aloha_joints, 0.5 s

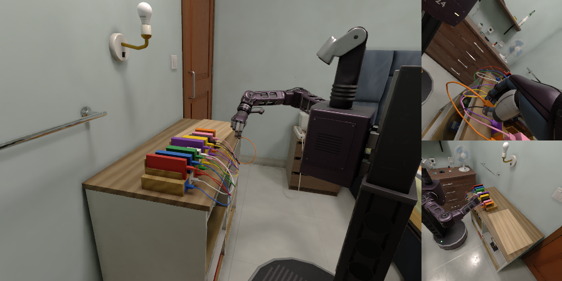R joints 98 50 -96 103 -42 59 109, 432 -59 893, 2 25 -97, -32 92 23, 8, tips 13 29 104, 20 50 106, 6 49 105, -8 35 48, -18 35 43. Torso joints 510. Base. Camera -64 755 1214, 59 -73 -34, -77 -64 3
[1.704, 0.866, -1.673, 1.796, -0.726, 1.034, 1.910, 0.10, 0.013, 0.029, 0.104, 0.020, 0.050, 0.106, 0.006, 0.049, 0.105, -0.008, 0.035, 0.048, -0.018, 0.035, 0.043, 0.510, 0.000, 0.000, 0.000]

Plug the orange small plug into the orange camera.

[1.743, 0.711, -1.697, 1.627, -0.798, 1.126, 1.885, 0.00, 0.015, 0.046, 0.098, 0.018, 0.041, 0.103, 0.005, 0.041, 0.102, -0.008, 0.035, 0.048, -0.018, 0.034, 0.043, 0.510, 0.000, 0.000, 0.000]
